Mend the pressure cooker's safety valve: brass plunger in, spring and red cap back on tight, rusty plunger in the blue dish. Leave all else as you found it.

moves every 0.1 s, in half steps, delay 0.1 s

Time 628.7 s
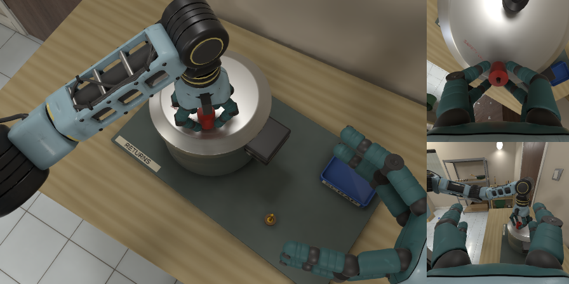C566 R522593277414507551551504586112t519434631i519566631m481566631r481434631e542637196 L489650330500600500598500519022t518519631i519481631m481479630r481521631e425612291

Lm500503501r500497500
hold
Lt500495500i500505500m500505500r500495500
Lm500505500r500495500
Lt500495500i500505500m500506500r500495500
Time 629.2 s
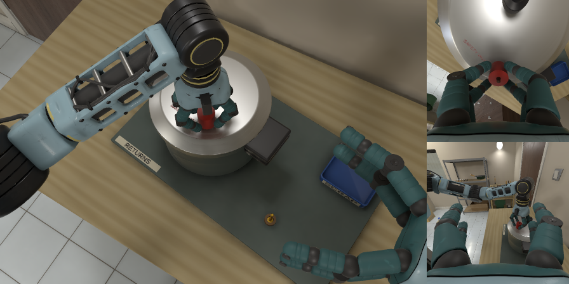C566 R522593277414507551551504586112t519434631i519566631m481566631r481434631e542637196 L489650330500600500598500519016t518516631i519484631m481483631r481517631e425612291

Lt500501500i500505500m500505500r500495500
Li500501500m500505500r500495500
Lm500505500r500495500
Li500499500m500506500r500500499
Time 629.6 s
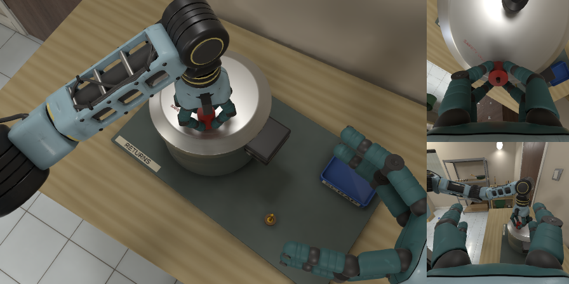C566 R522593277414507551551504586112t519434631i519566631m481566631r481434631e542637196 L489650330500600500598500519014t518516631i519486632m481489631r481512632e425612291

Lt500497499i500504499m500503499r500497499
Lt500492498i500511496m500508496r500490496
Lt500490496i500515494m500511494r500486494
hold
Li500514494m500510496r500491496
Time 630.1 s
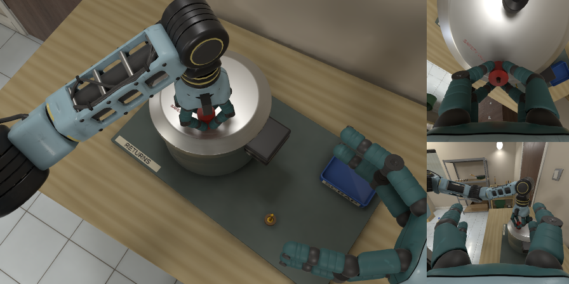C566 R522593277414507551551504586112t519434631i519566631m481566631r481434631e542637196 L489650330500600500598500519011t519514630i519487631m481493630r481508630e425612291

Lm500509496
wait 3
Lt500494498i500511496m500506497r500494498
Lt500498499i500504499m500502499r500498499
Lt500501500i500499500m500499500r500501500
Lt500503500i500497500m500497500r500503500
Lt500504500i500496500m500496500r500504500
hold
hold
Lt500498500m500498500r500502500
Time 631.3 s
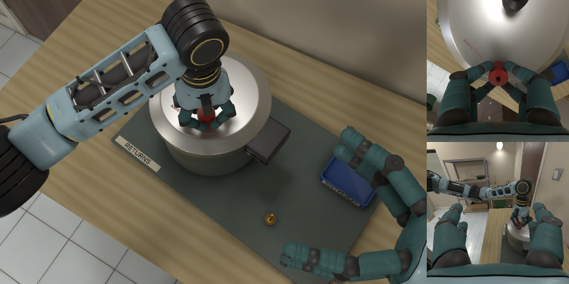C566 R522593277414507551551504586112t519434631i519566631m481566631r481434631e542637196 L489650330500600500598500519019t519518631i519483631m481489630r481512630e425612291

hold
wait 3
Lt500496501i500506500m500503501r500498501
Lr500497501
Lt500498501i500506500m500503501
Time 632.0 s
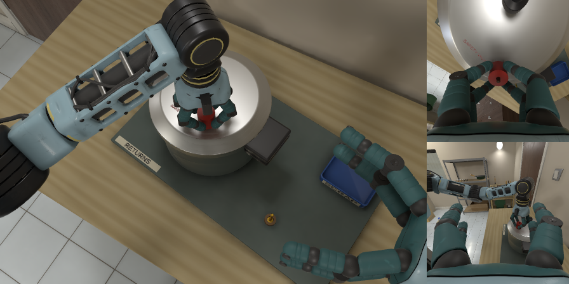C566 R522593277414507551551504586112t519434631i519566631m481566631r481434631e542637196 L489650330500600500598500519013t519515632i519486632m481489631r481512631e425612291

Lt500501499i500501499m500499500r500495500
Lr500494500
hold
Lt500499500i500503499m500502499r500498499
Lt500494499i500510497m500509497r500492496
Lt500490497i500516494m500515494r500486493
Lt500490496i500517493m500515494r500484492
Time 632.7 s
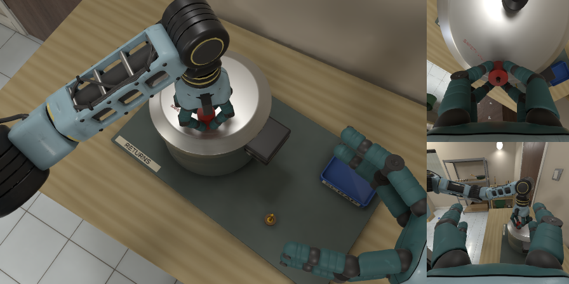C566 R522593277414507551551504586112t519434631i519566631m481566631r481434631e542637196 L489650330500600500598500519011t519514631i519487631m481492630r481508631e425612291

Lt499493497i500513495m500508497r500489495
Li500513494m500506497
hold
hold
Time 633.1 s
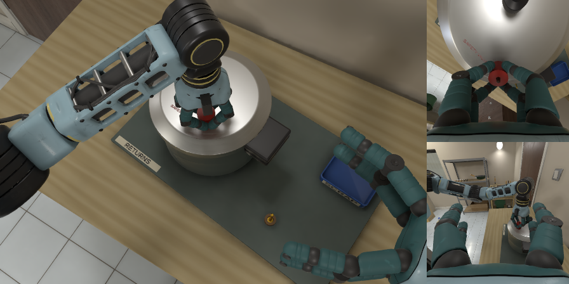C566 R522593277414507551551504586112t519434631i519566631m481566631r481434631e542637196 L489650330500600500598500519009t519513631i519488631m481494630r481507631e425612291

hold
Lt500494498i500510496m500505498r500492496
Lt500498499i500503499m500502499r500497499
Lt500501500i500499500m500499500r500501500
Lt500503500i500497500m500497500r500503500
Lt500505500i500496500m500495500r500505500
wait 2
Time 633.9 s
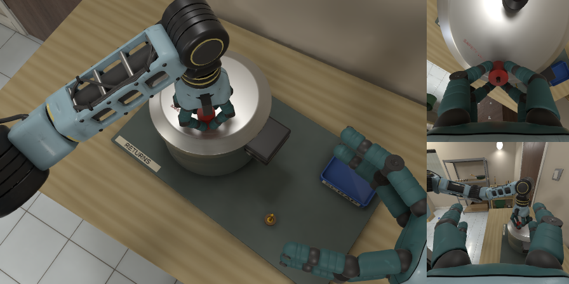C566 R522593277414507551551504586112t519434631i519566631m481566631r481434631e542637196 L489650330500600500598500519019t519519631i519483631m481489630r481511631e425612291

Lt500498500r500502500
Lr500502500
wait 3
Lt500496500i500506500m500503501r500496500
hold
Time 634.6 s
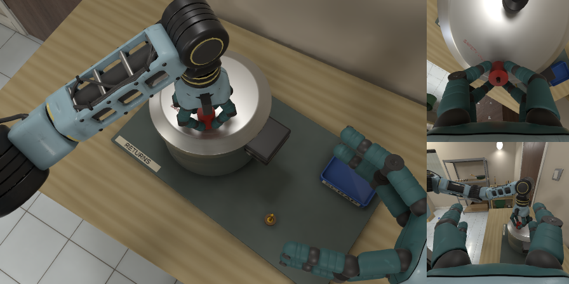C566 R522593277414507551551504586112t519434631i519566631m481566631r481434631e542637196 L489650330500600500598500519016t519516631i519484631m481488630r481513631e425612291

Lt500496500r500498500
Lt500499500i500502499m500501500
Lt500495498i500509496m500507497r500492497
Lt500492496i500514494m500512494r500487494
hold
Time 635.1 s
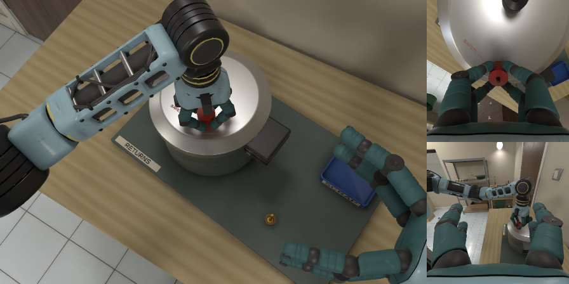C566 R522593277414507551551504586112t519434631i519566631m481566631r481434631e542637196 L489650330500600500598500519010t519513631i519487631m481492630r481508630e425612291

Lt499492497i500513495m500509496r500491496
Lm500507497
Lr500493497
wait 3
Lt500494498i500510496m500505498r500494498
Lt500498499i500503499m500502499r500498499
Lt500501500i500499500m500499500r500501500
Lt500503500i500497500m500497500r500503500
Lt500504500i500496500m500496500r500504500
Lt500503500i500497500
hold
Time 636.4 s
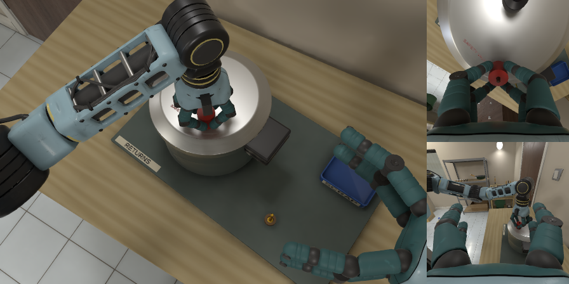C566 R522593277414507551551504586112t519434631i519566631m481566631r481434631e542637196 L489650330500600500598500519018t519518631i519483631m481490630r481511630e425612291

Lt500498500m500498500
Lm500499500r500501500
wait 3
Lt499496500i500505500m500502501r500498501
hold
Lt500501500i500505500m500502501
Lt500502500i500501500m500498501r500496501
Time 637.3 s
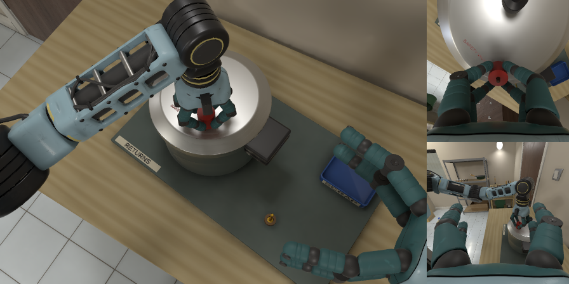C566 R522593277414507551551504586112t519434631i519566631m481566631r481434631e542637196 L489650330500600500598500519013t519516631i519486632m481489631r481511631e425612291

Li500500499
Lr500495500
Lt500499500i500503499m500501500r500497499
Lt500495498i500510497m500508497r500492496
Lt500491497i500516494m500515494r500486493
Lt500491496i500517493m500515493r500485492
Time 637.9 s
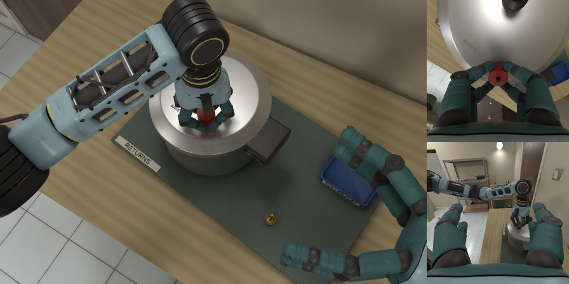C566 R522593277414507551551504586112t519434631i519566631m481566631r481434631e542637196 L489650330500600500598500519011t519514630i519487631m481493630r481507631e425612291

Lt500493498i500513495m500507497r500489495
Lm500505498
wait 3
Lt500495498i500510496m500504498r500492496
Lt500498499i500503499m500501499r500497499
Lt500501500i500499500m500499500r500501500
Lt500503500i500497500m500497500r500503500
Lt500504500i500496500m500496500r500504500
hold
Lm500497500r500503500
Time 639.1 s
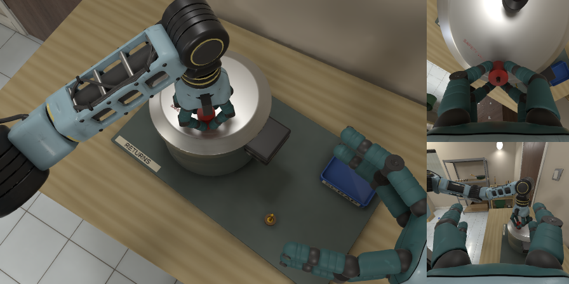C566 R522593277414507551551504586112t519434631i519566631m481566631r481434631e542637196 L489650330500600500598500519018t519518630i519483631m481490630r481510631e425612291

Lt500498500
Lr500502500
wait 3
Lt499496501i500505500m500502502r500497501
hold
Lt500501500i500505500r500496500
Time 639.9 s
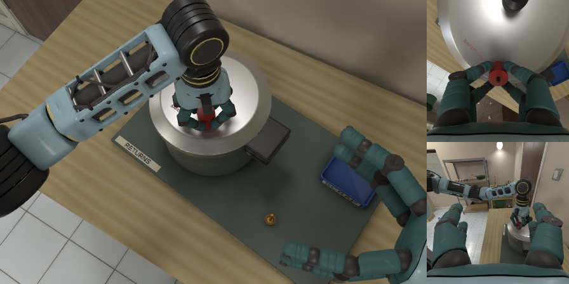C566 R522593277414507551551504586112t519434631i519566631m481566631r481434631e542637196 L489650330500600500598500519013t519515632i519485631m481489631r481511631e425612291

Li500501500m500499500r500494500
hold
Lt500497499i500505498m500505498r500497498
Lt500492498i500512496m500511496r500491495
Lm500512496r500490495
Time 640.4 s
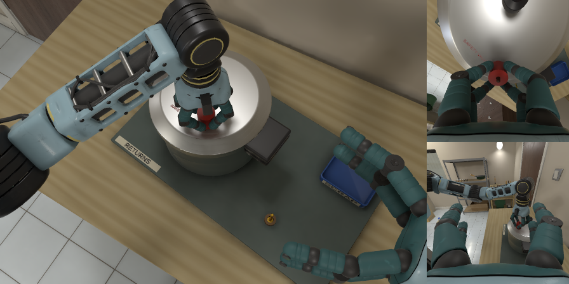C566 R522593277414507551551504586112t519434631i519566631m481566631r481434631e542637196 L489650330500600500598500519013t519515631i519486631m481490631r481509632e425612291

Lt500492497i500513494m500510496r500489494
Li500514494r500489494
Lr500489495
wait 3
Lt500494498i500510496m500506497r500492496
Lt500498499i500503499m500502499r500497499
Lt500501500i500499500m500499500r500501500
Lt500503500i500497500m500497500r500503500
Lt500504500i500496500m500496500r500504500
hold
Lm500497500r500503500
Lt500498500m500498500r500503500
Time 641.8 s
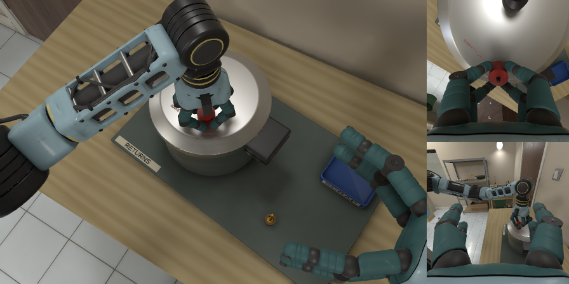C566 R522593277414507551551504586112t519434631i519566631m481566631r481434631e542637196 L489650330500600500598500519019t519518630i519483631m481489630r481511630e425612291

hold
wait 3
Lt499497501i500506500m500502501r500497501
hold
Lt499498500i500506500m500503501r500496500
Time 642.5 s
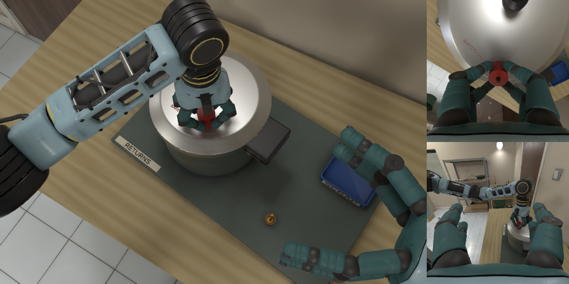C566 R522593277414507551551504586112t519434631i519566631m481566631r481434631e542637196 L489650330500600500598500519013t519515631i519486632m481489631r481512631e425612291

Li500502499m500501500r500498499
Lt500494497i500509496m500507496r500492496
Lt500489496i500515493m500513493r500486493
Lt500487495i500518492m500516492r500483492
Lm500512494r500486494
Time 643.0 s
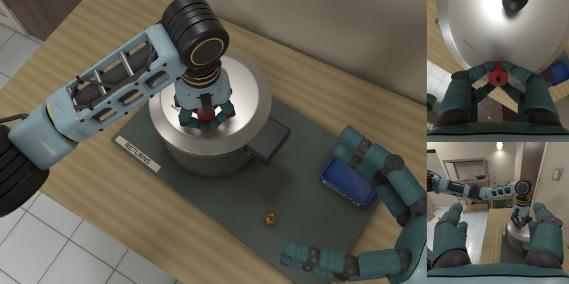C566 R522594277414507551551504586112t519434631i519566631m481566631r481434631e542637196 L489650330500600500598500519009t519513630i519488631m481494629r481506629e425612291

Li500518492r500489495
Lm500509496r500491496
Li500517492
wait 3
Lt500492497i500514494m500506497r500493497
Lt500497499i500505498m500502499r500498499
Lt500501500i500499500m500499500r500501500
Lt500503500i500497500m500497500r500503500
Lt500504500i500496500m500496500r500504500
hold
Lm500497500r500503500
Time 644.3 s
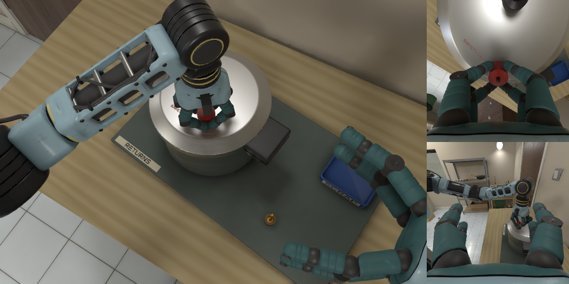C566 R522593277414507551551504586112t519434631i519566631m481566631r481434631e542637196 L489650330500600500598500519017t519517631i519484631m481492629r481509629e425612291

Lm500497500
Lt500499500r500502500
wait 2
Lm500501500
Lt499496500i500505500m500500502r500500502
hold
Lt499498500i500505500m500501502r500498501
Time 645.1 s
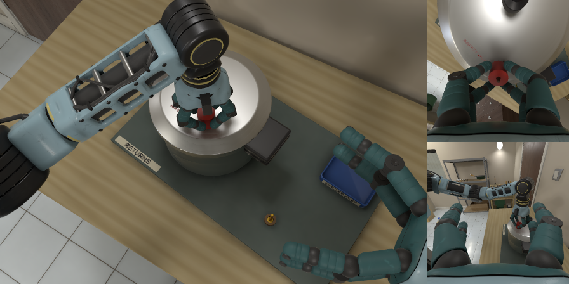C566 R522593277414507551551504586112t519434631i519566631m481566631r481434631e542637196 L489650330500600500598500519015t519515631i519485631m481489630r481511630e425612291

Lt500501500i500501500m500503501r500496501
Lm500499501
Lm500499500r500495500
Lt500498499i500504498m500503498r500497498
Lt500493498i500511496m500511496r500491495
Lt500489496i500517493m500517493r500485492
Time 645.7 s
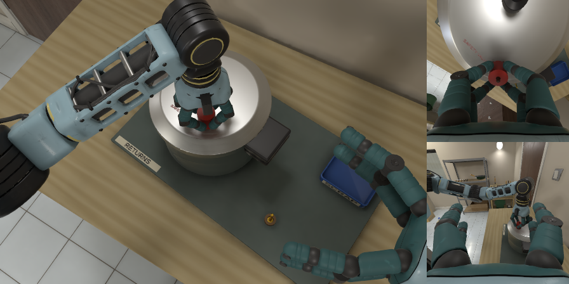C566 R522593277414507551551504586112t519434631i519566631m481566631r481434631e542637196 L489650330500600500598500519012t519515631i519486631m481491630r481508631e425612291

Lm500513494
Lt500493497i500513495m500507497r500489495
Lm500504498r500492496
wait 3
Lt499495498i500510496m500503499r500494498
L496498500t500498500i500504499m500501500r500498500
Lt500501500i500499500m500499500r500501500
Lt500503500i500497500m500497500r500503500
Lt500504500i500496500m500496500r500504500
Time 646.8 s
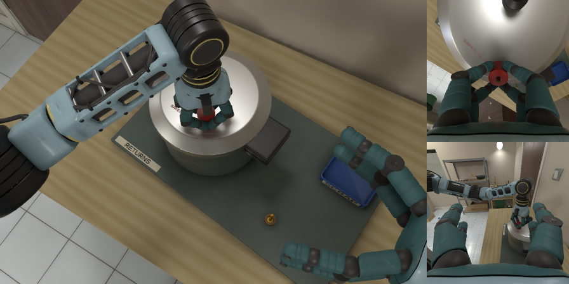C566 R522593277414507551551504586112t519434631i519566631m481566631r481434631e542637196 L489650330500600500598500519015t519516631i519485631m481494629r481507630e425612291

Lr500503500
Lt500502500m500497500r500503500
Lt500498500m500497500
Lr500502500
Lr500502500
hold
Lr500502500
Lt499496501i500506500m500501502r500499502
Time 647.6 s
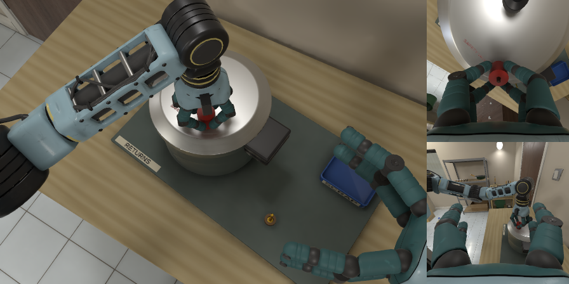C566 R522593277414507551551504586112t519434631i519566631m481566631r481434631e542637196 L489650330500600500598500519018t519516631i519483631m481489629r481510630e425612291

hold
Lt499500500i500506500m500502501r500498501
Li500501499m500504500r500496500
Lm500505500r500495500
Lm500505500
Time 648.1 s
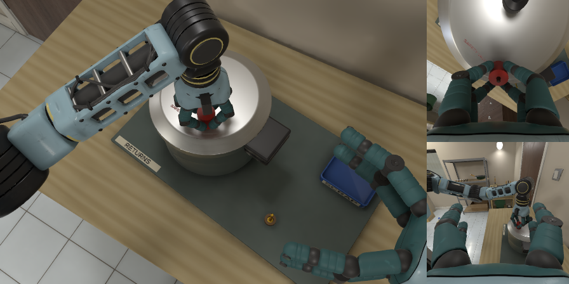C566 R522593277414507551551504586112t519434631i519566631m481566631r481434631e542637196 L489649330500600500598500519014t518516631i519486631m481491631r481508632e425612291

Lt500496499i500506498m500504498r500496498
Lt500491497i500513495m500509495r500490494
Lt500488495i500519492m500515491r500484490
Lt500492497i500514495m500511495r500488494
Lt500492497i500515494m500511495r500487494
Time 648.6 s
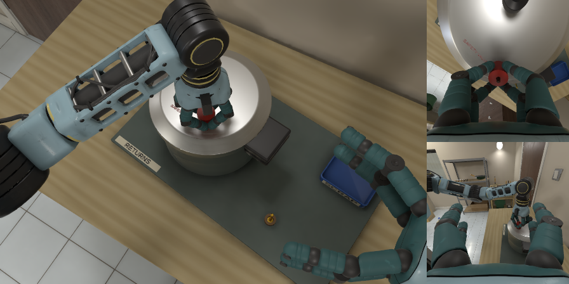C566 R522593277414507551551504586112t519434631i519566631m481566631r481434631e542637196 L489650330500600500598500519010t519514630i519488631m481496630r481505630e425612291

Lt500491497i500517493m500510495r500487494
Lt500489496i500519492m500511494r500486493
hold
Li500518492
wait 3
Lt499492497i500514494m500507496r500490495
Lt500497499i500505498m500502499r500497498
Lt500501500i500499500m500499500r500501500
Lt500503500i500497500m500497500r500503500
Lt500505500i500495500m500495500r500505500
Lt500505500i500495500m500488501r500512500
Lt499505500m500486501r500514500
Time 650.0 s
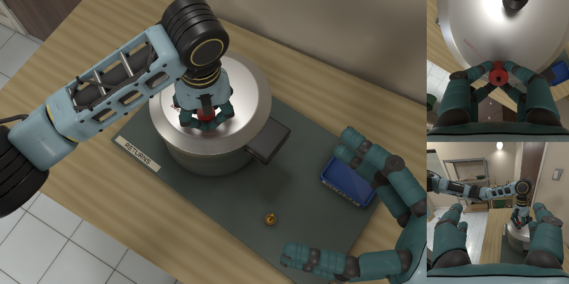C566 R522593277414507551551504586112t519434631i519566631m481566631r481434631e542637196 L489650330500600500598500519020t519519631i519483631m481491630r481510630e425612291

Lt499500500i500499500m500486501r500513501
Lt499498500m500495501r500506501
Lm500500501r500500501
Lr500497501
Lm500502500r500497500
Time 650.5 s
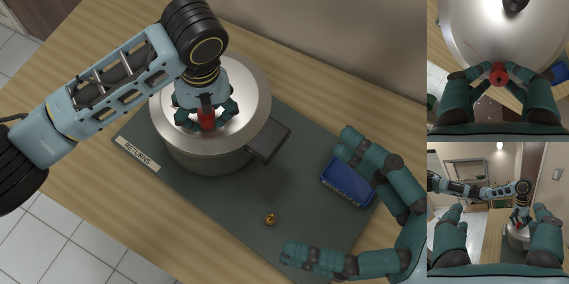C566 R522593277414507551551504586112t519434631i519566631m481566631r481434631e542637196 L489650330500600500598500519021t518518631i519482631m481481631r481520631e425612291

Lt500496500i500505500m500505500r500495500
Lm500505500r500494500
Lt500496500i500505500m500505500
Lt500501500i500505500m500505500r500495500
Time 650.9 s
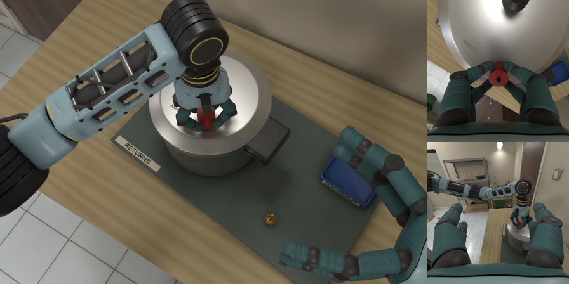C566 R522594277414507551551504586112t519434631i519566631m481566631r481434631e542637196 L489650330500600500598500519013t518515631i519486631m481486631r481514631e425612291

Li500505500m500505500r500494500
Li500501500m500505500r500499500
Lm500505500
Lt500498500i500505498m500504499r500494498
Lt500493498i500513495m500509496r500487495
Lt500491497i500515494m500512494r500484493
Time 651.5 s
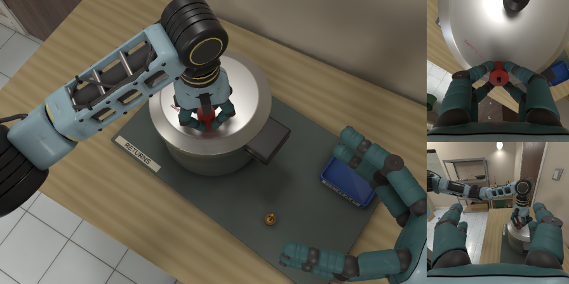C566 R522593277414507551551504586112t519434631i519566631m481566631r481434631e542637196 L489650330500600500598500519012t518516631i519488631m481491632r481512632e425612291

Lr500487494
Lt500492497i500515493r500489495
Lm500508496r500490496
hold
Li500515494
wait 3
Lt500494498i500512495m500506497r500493497
Lt500498499i500504498m500502499r500497499
Lt500501500i500499500m500499500r500501500
Lt500503500i500497500m500497500r500503500
Lt500504500i500496500m500496500r500504500
hold
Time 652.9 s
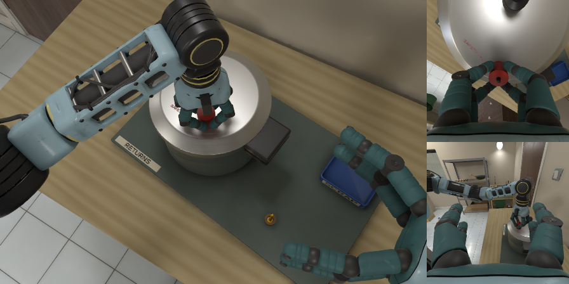C566 R522593277414507551551504586112t519434631i519566631m481566631r481434631e542637196 L489650330500600500598500519016t519517630i519486632m481491630r481510631e425612291

Lr500503500
Lt500498500m500498500r500503500
Lt500497500
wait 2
Lr500499500
